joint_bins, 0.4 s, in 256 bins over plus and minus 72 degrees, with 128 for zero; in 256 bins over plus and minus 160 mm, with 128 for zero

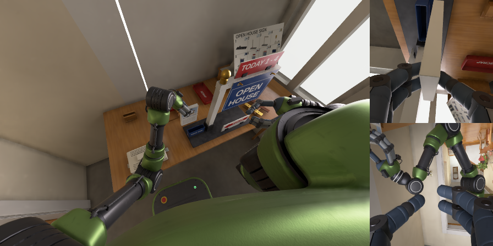R joints 80 15 140 114 -108 -119, 248 -325 1076, 18 97 -16, -98 19 1, 16, tips 0 -17 145, 12 16 146, -12 16 146. L joints -40 25 123 -5 -99 -127, 456 -171 927, -3 -58 -82, 100 3 -5, 11, tips 0 13 145, 12 -15 146, -12 -15 147. Torso joints 428. Base. Camera 97 -26 1420, 50 -18 -85, -34 -94 0

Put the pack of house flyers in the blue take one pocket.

128 128 128 128 128 128 33 128 128 128 128 128 128 128 128 128 120 124 126 121 133 134 0 128 128 128 128 128 128 128 128 128 128 128 128 128
